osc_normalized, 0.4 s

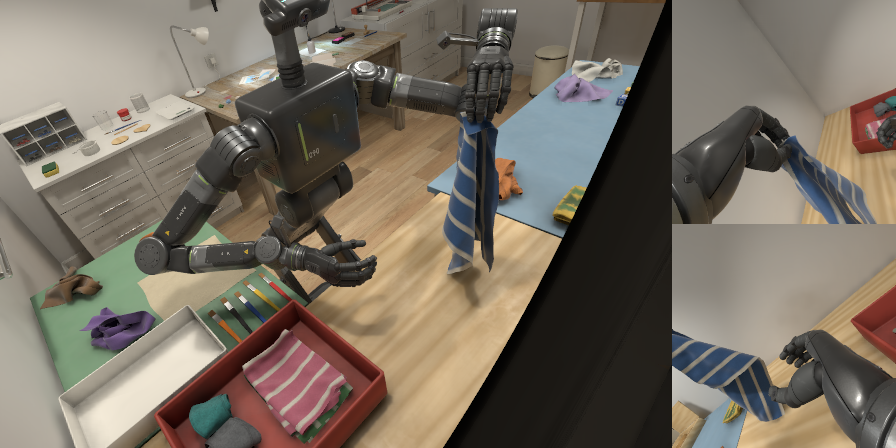R 362 -163 1001, 41 91 -9, 91 -41 0, 46, tips 15 17 125, 21 77 125, 4 78 125, -12 78 122, -27 80 109. L 480 63 1259, 25 -52 -82, -35 74 -58, 0, tips 16 -45 121, 21 -59 125, 4 -58 125, -12 -53 122, -27 -55 109. Base. Camera 841 -563 1619, -63 44 -64, 68 72 -17

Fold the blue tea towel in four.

[0.000, 0.000, 0.000, 0.000, 0.000, 0.000, 0.04, 0.000, 0.000, 0.000, 0.000, 0.000, 0.000, 0.000, 0.000, 0.000, 0.000, 0.000, 0.000, 0.000, 0.000, 0.000, -0.120, -0.023, 0.329, -0.102, -0.047, 0.024, 0.99, 0.000, 0.000, 0.000, 0.000, 0.000, 0.000, 0.000, 0.000, 0.000, 0.000, 0.000, 0.000, 0.000, 0.000, 0.000, 0.000, 0.000, 0.000]
